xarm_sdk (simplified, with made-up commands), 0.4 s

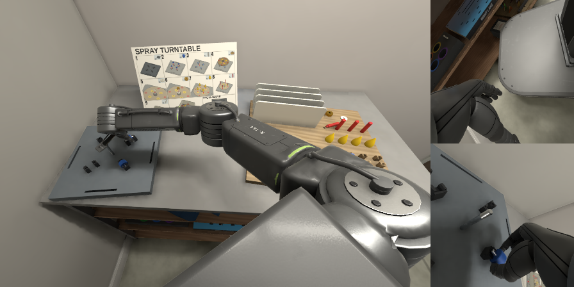R 649 17 876, 6 -25 -97, 96 29 -1, 12, tips 13 22 104, 12 56 105, 6 38 52, -9 35 47, -18 35 43. L 110 258 432, -30 35 -89, -57 68 46, 81, tips 13 10 103, 18 -89 104, 3 -90 105, -11 -90 102, -24 -88 86. Base. Head -32 52. Camera 117 -39 1376, 52 -33 -79, -53 -85 0
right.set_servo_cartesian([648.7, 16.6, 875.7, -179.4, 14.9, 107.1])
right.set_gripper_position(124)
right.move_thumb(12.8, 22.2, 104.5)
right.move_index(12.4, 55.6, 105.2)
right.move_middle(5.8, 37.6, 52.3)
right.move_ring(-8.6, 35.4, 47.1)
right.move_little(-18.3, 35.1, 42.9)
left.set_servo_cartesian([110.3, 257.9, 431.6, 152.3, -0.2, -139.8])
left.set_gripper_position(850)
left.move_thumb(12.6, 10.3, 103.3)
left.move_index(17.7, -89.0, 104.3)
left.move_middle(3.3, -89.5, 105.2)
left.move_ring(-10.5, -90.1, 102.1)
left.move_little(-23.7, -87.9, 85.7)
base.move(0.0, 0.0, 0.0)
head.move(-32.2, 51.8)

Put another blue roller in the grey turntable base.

right.set_servo_cartesian([649.3, 15.5, 870.1, -179.4, 14.9, 107.1])
right.set_gripper_position(0)
right.move_thumb(13.6, 34.3, 101.4)
right.move_index(14.2, 43.4, 101.9)
right.move_middle(5.7, 37.6, 52.2)
right.move_ring(-8.7, 35.5, 46.8)
right.move_little(-18.0, 35.2, 43.0)
left.set_servo_cartesian([110.4, 258.0, 431.6, 152.3, -0.1, -139.8])
